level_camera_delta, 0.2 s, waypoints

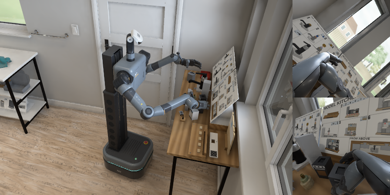R 476 1318 1645, 4 71 71, 100 -1 -5, 74, tips 17 2 124, 28 92 125, 6 92 125, -17 92 121. L 435 1118 1941, 13 -8 -99, -98 11 -14, 96, tips 17 13 122, 29 -106 124, 6 -107 125, -18 -107 121. Base. Camera 2240, 1 61 80, 100 -2 0

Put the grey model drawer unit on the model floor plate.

R499500499500500500497t500502500i500498500m500497500r500497500 L500500500 B500500500
